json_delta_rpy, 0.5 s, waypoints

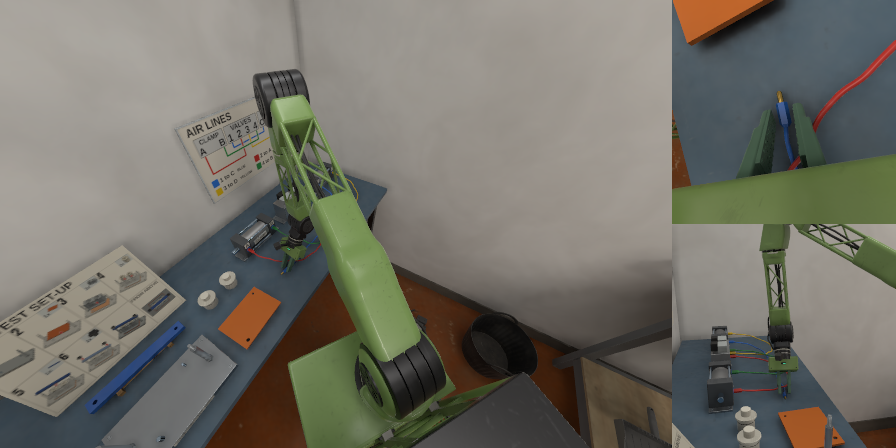R 597 160 9, -27 49 -83, 88 48 0, 24. Base. Head -23 47. Camera 14 164 877, 63 -27 -73, -39 -92 0

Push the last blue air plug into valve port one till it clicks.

{"arm": {"position": {"x": -0.5, "y": 0.5, "z": -2.8}, "rotation": {"roll": 0.5, "pitch": -0.2, "yaw": -0.1}, "grip": 0.00}}
